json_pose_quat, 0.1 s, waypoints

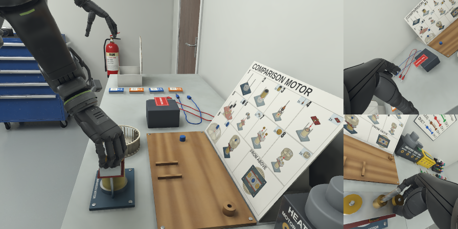R 438 -107 967, 0 1 -100, 78 -63 0, 19, tips 9 23 104, 23 55 105, 2 55 105, -11 49 102, -23 51 92. L 383 421 1169, 0 0 -100, -100 0 0, 81, tips 13 10 103, 18 -89 104, 3 -90 105, -11 -90 102, -24 -88 86. Base. Camera 487 -562 1266, 16 90 -40, 99 -16 4
{"right": {"position": [0.438, -0.107, 0.967], "rotation": [0.003, -0.903, -0.429, 0.000], "gripper": 0.019, "thumb": [0.009, 0.023, 0.104], "index": [0.023, 0.055, 0.105], "middle": [0.002, 0.055, 0.105], "ring": [-0.011, 0.049, 0.102], "little": [-0.023, 0.051, 0.092]}, "left": {"position": [0.383, 0.421, 1.169], "rotation": [0.002, 0.707, -0.707, 0.000], "gripper": 0.081, "thumb": [0.013, 0.010, 0.103], "index": [0.018, -0.089, 0.104], "middle": [0.003, -0.090, 0.105], "ring": [-0.011, -0.090, 0.102], "little": [-0.024, -0.088, 0.086]}, "base": [0.000, 0.000, 0.000]}

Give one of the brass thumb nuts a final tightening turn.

{"right": {"rotation": [0.002, -0.903, -0.429, 0.000], "gripper": 0.027, "thumb": [0.009, 0.018, 0.103], "index": [0.022, 0.060, 0.105], "middle": [0.002, 0.062, 0.105], "ring": [-0.011, 0.058, 0.102], "little": [-0.023, 0.060, 0.092]}, "left": {"position": [0.384, 0.421, 1.169], "rotation": [0.001, 0.707, -0.707, 0.000]}, "base": [0.000, 0.000, 0.001]}
